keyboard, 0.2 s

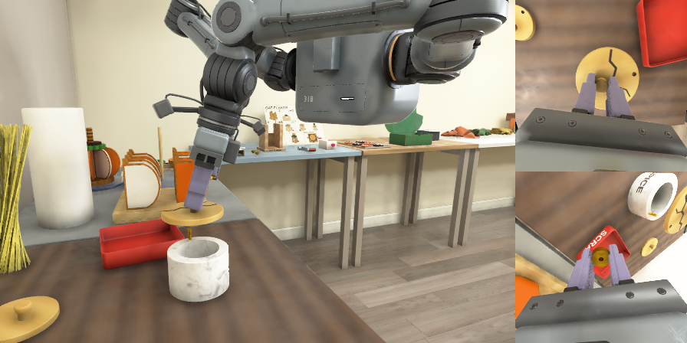R -110 165 765, -23 87 -45, 6 -45 -89, 27. L -105 161 533, -30 95 -2, -7 0 100, 20. Base. Camera 324, 0 21 98, 100 0 0

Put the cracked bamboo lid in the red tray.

R> d4 s8 q1 x26 L> x20 B 0 0 -1.2
